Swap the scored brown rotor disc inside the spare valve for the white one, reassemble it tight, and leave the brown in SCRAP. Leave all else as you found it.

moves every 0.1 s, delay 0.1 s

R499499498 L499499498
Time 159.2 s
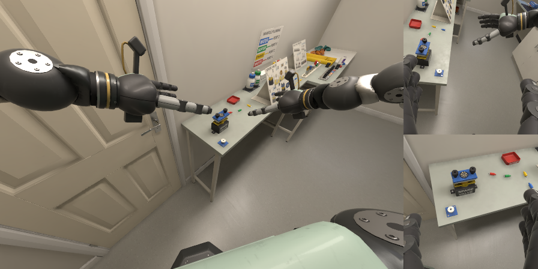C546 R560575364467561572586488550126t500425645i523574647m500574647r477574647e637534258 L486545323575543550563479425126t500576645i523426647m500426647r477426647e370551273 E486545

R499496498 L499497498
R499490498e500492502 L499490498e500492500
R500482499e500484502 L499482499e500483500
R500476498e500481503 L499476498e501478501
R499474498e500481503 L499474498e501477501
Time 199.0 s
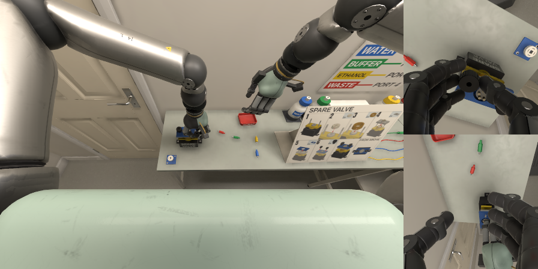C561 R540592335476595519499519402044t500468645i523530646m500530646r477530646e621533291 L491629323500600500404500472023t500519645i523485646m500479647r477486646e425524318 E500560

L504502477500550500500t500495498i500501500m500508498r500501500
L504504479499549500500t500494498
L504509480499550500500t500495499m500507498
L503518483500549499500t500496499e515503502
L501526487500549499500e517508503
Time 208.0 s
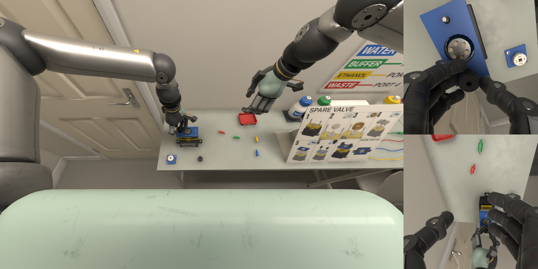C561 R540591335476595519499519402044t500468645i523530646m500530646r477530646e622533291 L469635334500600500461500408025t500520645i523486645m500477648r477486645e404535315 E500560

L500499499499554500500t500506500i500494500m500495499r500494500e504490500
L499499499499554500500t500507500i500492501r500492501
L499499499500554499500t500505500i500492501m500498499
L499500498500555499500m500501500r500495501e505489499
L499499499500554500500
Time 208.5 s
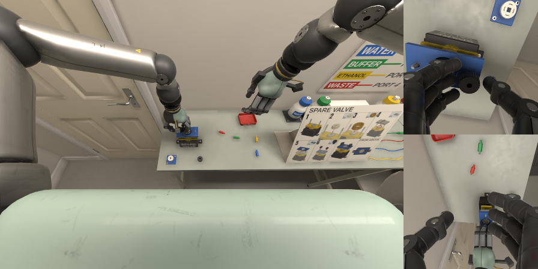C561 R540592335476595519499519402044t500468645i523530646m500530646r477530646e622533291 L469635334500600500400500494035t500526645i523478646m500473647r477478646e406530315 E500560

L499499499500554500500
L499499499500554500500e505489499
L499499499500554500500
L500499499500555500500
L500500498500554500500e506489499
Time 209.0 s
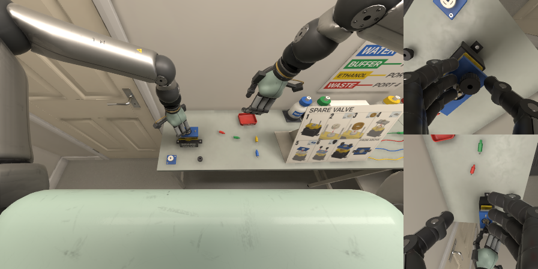C561 R540592335476595519499519402044t500468645i523530646m500530646r477530646e622533291 L469635334500600500435500576034t500527645i523476646m500475647r477475647e409524314 E500560

L499499499500554500500
L499499499499554500500i500499501
L499499499499554500500e502498500
L499499499500555499500i500499500
L499500499500554499500e500500500
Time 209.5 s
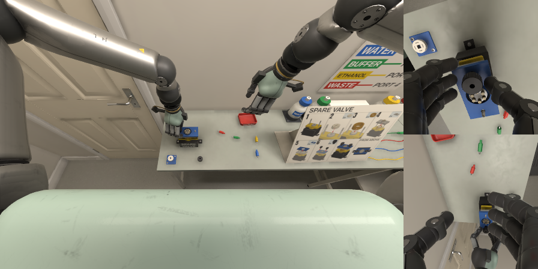C561 R540592335476595519499519402044t500468645i523530646m500530646r477530646e622533291 L469635334499600500542500591034t500527645i523475647m500475647r477475647e412519314 E500560

L499500499500554500500e499503501
L499499499500554500500
L499499499500553500500e500501501
L500499499500554499500
L500500499500554499500e501503501
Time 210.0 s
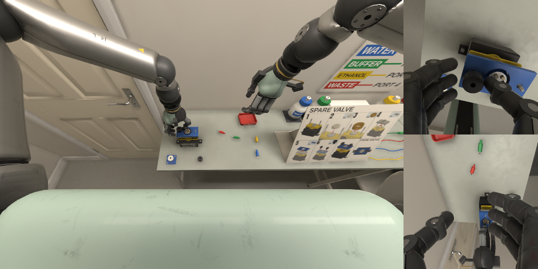C561 R540592335476595519499519402044t500468645i523530646m500530646r477530646e622533291 L469635334500600500599500512034t500527645i523475646m500475647r477475647e412519314 E500560

L499499498500554500500e499504501
L499499498500555500500
L499500499500555500500t500496500i500503500m500504500r500504500
L499499499500554500500t500494500i500505500m500506500r500505500
L500499499500542500500m500506500r500505500
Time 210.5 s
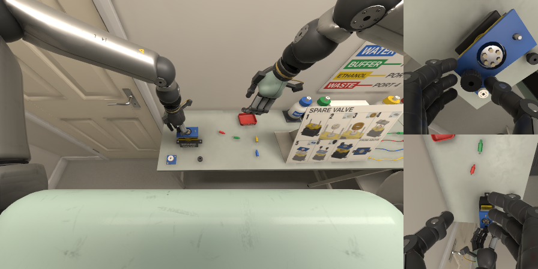C561 R540592335476595519499519402044t500468645i523530646m500530646r477530646e622533291 L469636334500600500561500421033t500526645i523475646m500475647r477476647e413518313 E500560

L499499499500519500500t500494500i500505500m500506500r500505500
L499499499t500496500i500505500m500501500
Lt500493497i500503499m500505498r500503499
L499500499500500500500t500484493i500506497m500510496r500507497
Lt500480490i500508496m500513495r500509496
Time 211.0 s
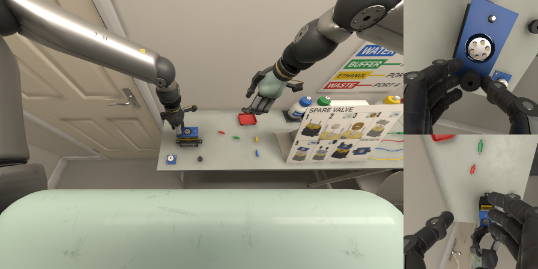C561 R540592335476595519499519402044t500468645i523530646m500530646r477530646e622533291 L469635334500600500527500404023t500520645i523482646m500480647r477483646e414516313 E500560

Lt500483492i500505498m500512496r500506498
L500498500500488500500t500482492i500504499m500514495r500504499
L499498501500466500500t500481492i500503500m500517495r500503499
L499498501500451500500e492508501
L499498501501445500500t500483493r500501500
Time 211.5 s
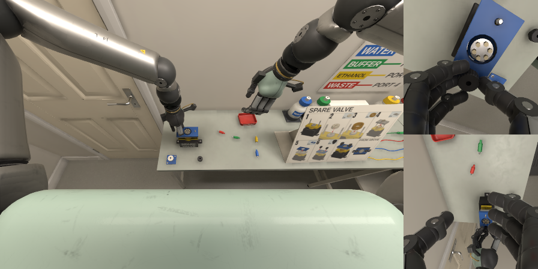C561 R540592336476595519499519402044t500468645i523530646m500530646r477530646e621533291 L469636334500600500548500412020t500517643i523490643m500479647r477491643e413518314 E500560

L498499502501445500500t500485494i500500501m500515496r500499501
L497499502501445500500t500487495i500498501m500512496r500498501
L497498501501444500500t500489496i500497501m500511497r500497501e494510501
L497499501500445500500t500491497i500496501m500509497r500496501
L496499501500445500500t500492497i500496501
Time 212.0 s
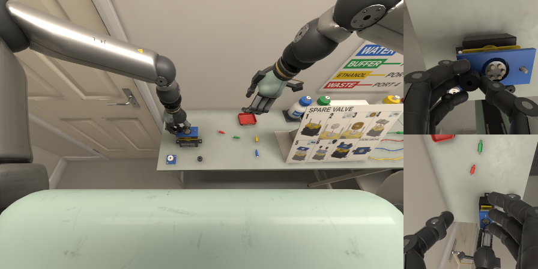C561 R540592336476595519499519402044t500468645i523530646m500530646r477530646e621533291 L469635334500600500600500496021t500518644i523489644m500480647r477491644e409523314 E500560

L496499500500445501500t500493498m500508498r500497502
L496499500500445501500t500492497r500498501e498510502
L496499499501445501500t500490496m500509497r500500501e496508501
L496499499501445501500e496510501
L495499499500444500500e494511500
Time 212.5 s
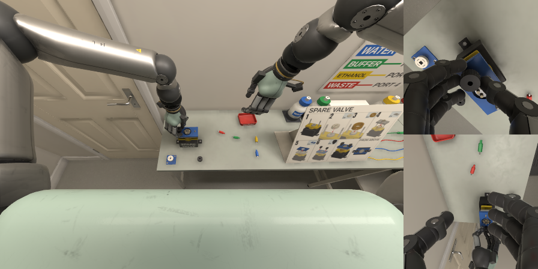C561 R540592335476595519499519402044t500468645i523530646m500530646r477530646e621533291 L469635334500600500556500583022t500519645i523486645m500480647r477487645e406529315 E500560

L495499498500444500500r500500499e495510500
L495499497500445501500e497510501
L496499497500445501500t500491497m500508498e497509501
L496499497500445501500t500489496m500509497e501501501
L496499496500444500500t500488496i500501500m500510497r500501500e501498500
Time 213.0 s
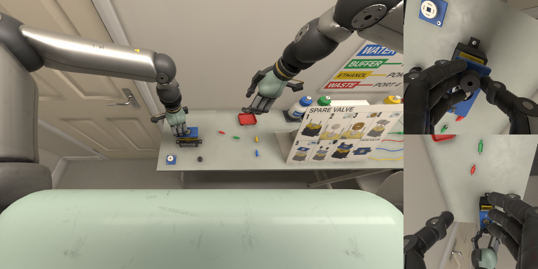C561 R540592335476595519499519402044t500468645i523530646m500530646r477530646e621533290 L469635334500600500467500594022t500519645i523486645m500480647r477487645e404534315 E500560

L497499496500445500500e499503500
L497499495499445500500t500488496i500502500m500511497e499503500
L498499495499445500500t500489496i500501500e502497500
L499499495500445500500t500491497m500510497e502502501
L500499495500445500500t500493497i500498500m500509497r500499500e501503501
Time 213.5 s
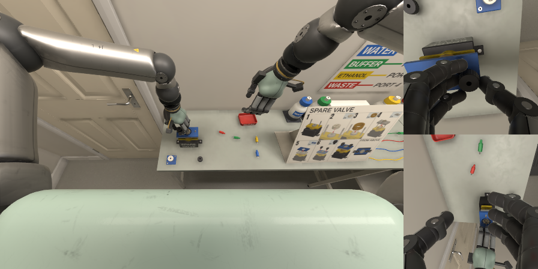C561 R540592335476595519499519402044t500468645i523530646m500530646r477530646e622533290 L469635335500600500400500509021t500518645i523487645m500479648r477488645e405533314 E500560

L500499496500445500500t500495499i500497501m500508498r500498501e504499501
L500499496500446500500t500496499r500497501e503502501
L501499497500446500500t500498499i500499500m500504499r500499500e499507501
L501500497499445500500t500500499i500502499m500501500r500501499
L501499498500469500500i500501499m500499500
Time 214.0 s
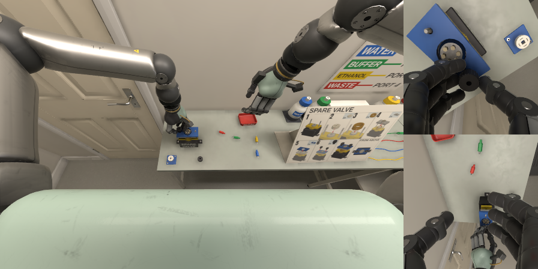C561 R540592335476595519499519402044t500468645i523530646m500530646r477530646e622533291 L468635334500600500440500420022t500519645i523485646m500479648r477486645e404535315 E500560

L501499498500513500500t500500499r500500499
L500499498500544500500t500501500i500499500m500499500r500499500e504491500
L500500499500553499500i500498500m500499499r500498500
L499499499499554500500t500505500i500494500m500495499r500494501
L499499499500554500500t500507500i500492501r500491501e506489500
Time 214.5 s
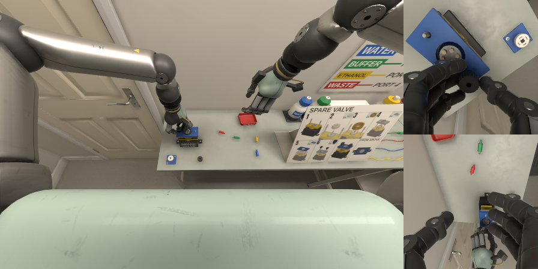C561 R540592335476595519499519402044t500468645i523530646m500530646r477530646e622533291 L469635334500600500422500437026t500520645i523485645m500477648r477486644e405533315 E500560

L499500499500554500500i500492502m500497500r500491502
L499499499500555500500t500503500m500501500
L499499499500554500500i500497501r500496501e506491500
L499499499499554500500
L500499499499555499500e506489499
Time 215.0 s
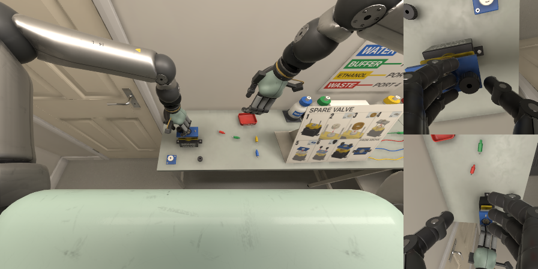C561 R540592335476595519499519402044t500468645i523530646m500530646r477530646e622533291 L469635334500600500406499534035t500526645i523476647m500474647r477476646e407528315 E500560

L500499499500554499500i500499500
L499499498500554500500
L499500498500554500500e507488499
L499500499500554500500
L499499499500554500500
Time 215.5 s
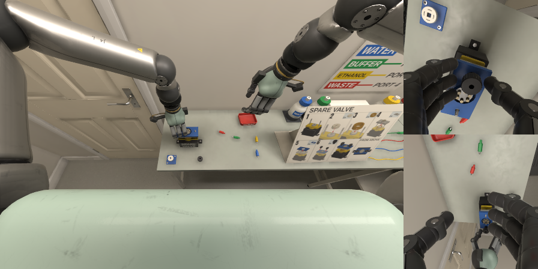C561 R540592335476595519499519402044t500468645i523530646m500530646r477530646e622533291 L469635334500600500482500598034t500526645i523475647m500475647r477475646e410522314 E500560

L499499499500555499500
L499499499500554499500e500500500
L499499499500554500500
L499499499500553500500e501502501
L499499499500553500500
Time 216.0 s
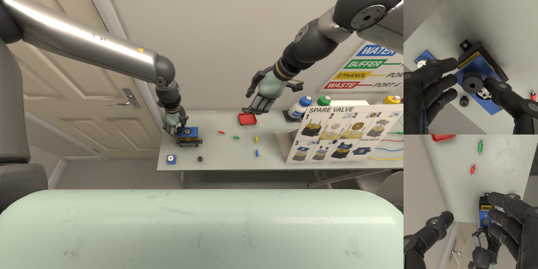C561 R540592335476595519499519402044t500468645i523530646m500530646r477530646e622533291 L469635334500600500575500566034t500526645i523475647m500475647r477475646e412519313 E500560

L499500499500554500500e500502501
L500499499500555500500e499504501
L500499499499555499500
L499500498499554500500e500501501
L499499499500554500500
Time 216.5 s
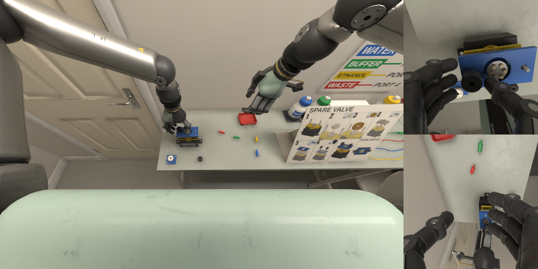C561 R540592335476595519499519402044t500468645i523530646m500530646r477530646e622533291 L469635334500600500596500471034t500526645i523475647m500475647r477475646e412519313 E500560

L499499499500554499500t500497500i500504500m500504500r500503500
L499500499500554499500t500495500i500505500m500506500r500504500
L499500498500542500500i500505500r500504500
L500499498500520500500t500495500i500505500m500506500r500504500
Lt500496500i500504500m500501500r500504500
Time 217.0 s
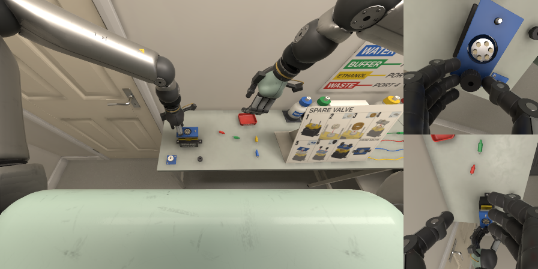C561 R540592335476595519499519402044t500468645i523530646m500530646r477530646e622533291 L469635334500600500531500405026t500523645i523479647m500479647r477479646e414516313 E500560

L499499499t500497499i500501499m500503499r500501500
L499499499500500500500t500487495i500506498m500509497r500505498
Lt500477489i500511496m500515495r500511496
Lt500475488i500512496m500517494r500512496
L499499500501488500500i500510497m500519494r500510497
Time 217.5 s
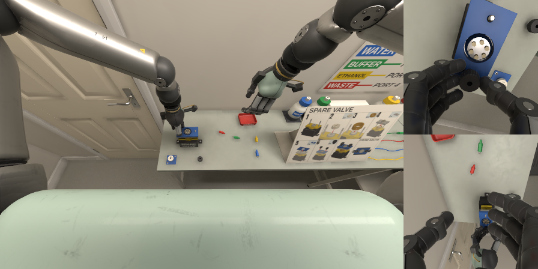C561 R540592335476595519499519402044t500468645i523530646m500530646r477530646e622533291 L469635334500600499527500404021t500518644i523487645m500479647r477486645e415516313 E500560

L499499501501466500500t500480491i500504499r500504499
L499499502500450500500t500484493i500500501m500517495r500500501
L498499502500445500500t500488496i500496502m500515496r500496502
L497499502501445500500t500492497i500495502m500512496r500494502
L497499501501445500500t500494498i500494502m500510497r500494502
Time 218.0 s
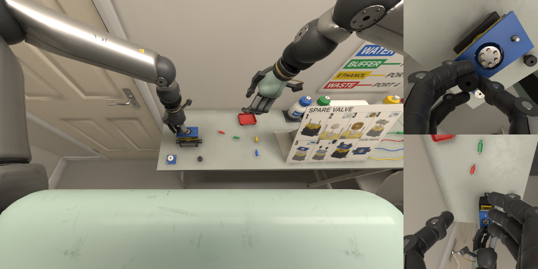C561 R540592336476595519499519402044t500468645i523530646m500530646r477530646e621533291 L469635334500600500579500438021t500517644i523494643m500479648r477493643e411520314 E500560

L497499501500445500500t500496499i500494502m500508498r500494502e495510501
L497499500500444500500t500496499
L497499500500444501500t500494498
L497500500500445501500
L497500499501445501500e496511502
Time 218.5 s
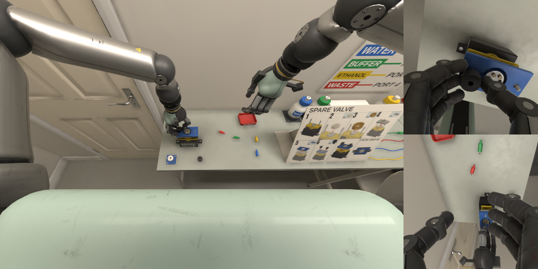C561 R540592336476595519499519402044t500468645i523530646m500530646r477530646e621533291 L469635334501600500593500536022t500520645i523487646m500481647r477485646e408526314 E500560

L496500499501445501500t500492498
L496500499500444500500t500491497i500501500m500507498
L496500499500444500500r500501500e497508500
L496500498500445501500
L496499497500445501500
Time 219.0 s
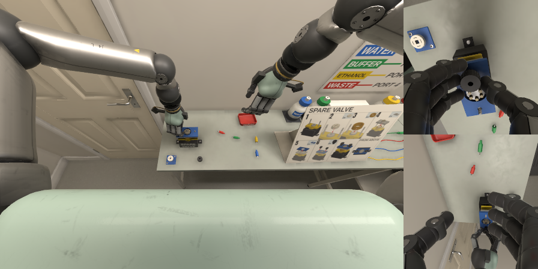C561 R540592335476595519499519402044t500468645i523530646m500530646r477530646e621533291 L469635334501600500517499599022t500520645i523487646m500480647r477485646e405531315 E500560

L496500497500445500500t500493498r500499500e499507501
L496500497500444500500i500499500e501497500
L497499497499445500500t500494498m500507498e500500500
L498499497499445500500t500495498
L498500497500445501500e501500501
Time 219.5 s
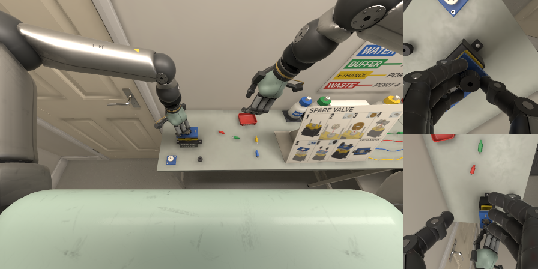C561 R540592335476595519499519402044t500468645i523530646m500530646r477530646e622533291 L469635335500600500425500566022t500520645i523487646m500480648r477485646e404533315 E500560

L498500497500445501500t500494498e503497501
L499499496500445500500t500493498i500501500m500509498r500501500
L499499497500445500500t500492497i500501499m500510497e500500500
L499500497500445500500e502495500
L499499497500446500500i500501500r500501500
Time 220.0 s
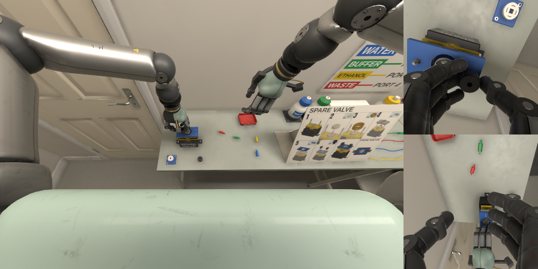C561 R540592335476595519499519402044t500468645i523530646m500530646r477530646e622533291 L469635334500600500405500469022t500519645i523487646m500480648r477485646e405534315 E500560

L500499498500445500500t500496499m500505499
L500500498500445500500t500501500i500499500m500501500r500499500e500505501
L500499498500470500500i500499500m500499500e504491500
L500499499500515500500t500501500i500498500r500498500
L500500499500544500500t500501500i500498500m500499500r500498500e505489500
